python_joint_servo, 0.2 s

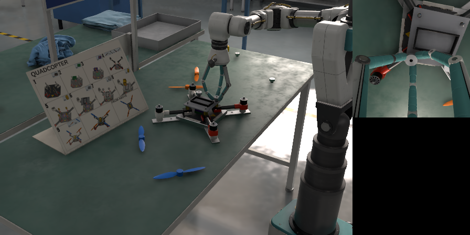R joints 85 8 -83 116 83 -99 116, 420 142 85, 0 0 -100, 99 -16 1, 18, tips 0 -16 198, 15 6 199, -10 10 199. Torso joints 299. Base. Camera -512 1300 817, 62 -62 -49, -71 -71 0
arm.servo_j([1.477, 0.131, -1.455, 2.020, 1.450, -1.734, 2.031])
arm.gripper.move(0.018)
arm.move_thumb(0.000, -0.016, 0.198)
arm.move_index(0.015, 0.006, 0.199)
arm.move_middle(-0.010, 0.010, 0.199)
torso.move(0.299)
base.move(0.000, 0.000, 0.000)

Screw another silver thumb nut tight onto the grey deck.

arm.servo_j([1.472, 0.130, -1.448, 2.020, 1.450, -1.741, 2.256])
arm.gripper.move(0.014)
arm.move_thumb(0.000, 0.006, 0.190)
arm.move_index(-0.017, -0.006, 0.185)
arm.move_middle(0.014, -0.012, 0.186)
